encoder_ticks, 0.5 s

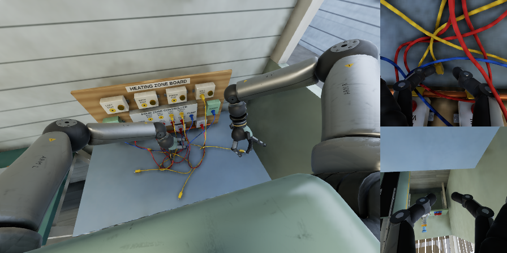R joints 105 44 -136 107 -79 25 -132, 328 -347 187, -57 -14 -81, 13 -99 8, 25, tips 0 -22 145, 23 102 129, 0 21 146, -23 103 129. L joints 74 11 -115 86 -48 -33 62, 542 1 30, 37 -8 -92, 14 99 -3, 28, tips 0 24 145, 23 -102 129, 0 -21 146, -23 -103 129. Torso joints 856. Base. Camera 127 -20 774, 58 -14 -80, -24 -97 0
3238,2546,501,3270,1144,2330,541,25,0,-22,145,23,102,129,0,21,146,-23,103,129,2891,2178,735,3022,1500,1671,2751,28,0,24,145,23,-102,129,0,-21,146,-23,-103,129,856,0,0,2048

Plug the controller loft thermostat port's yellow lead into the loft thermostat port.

3237,2546,500,3269,1144,2330,540,25,0,-22,144,23,102,129,0,21,146,-23,103,129,2881,2168,730,3012,1519,1654,2746,33,0,25,145,23,-102,129,0,-25,147,-23,-102,128,856,0,0,2048
